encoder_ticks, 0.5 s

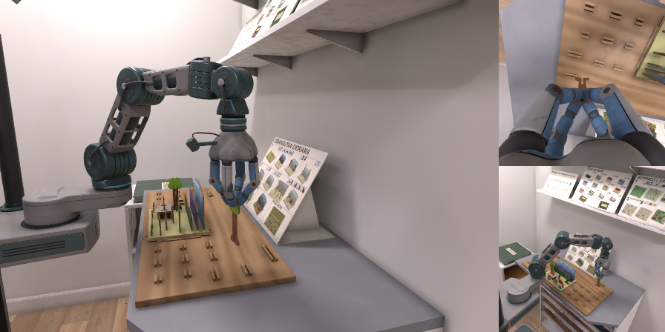R joints 3 54 29 68 -1 83 -104, 473 -384 186, 1 0 -100, 66 75 0, 5, tips 0 -11 157, 11 0 157, 0 13 156, -13 0 157. Torso joints 571. Base. Camera 200 -1030 410, 42 88 -20, 90 -43 1
2085,2659,2379,2817,2034,2992,862,5,0,-11,157,11,0,157,0,13,156,-13,0,157,571,0,0,2048

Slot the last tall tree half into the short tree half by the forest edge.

2015,2707,2232,2952,2058,3007,604,0,0,3,148,-10,0,142,0,-8,143,8,0,143,571,0,0,2048
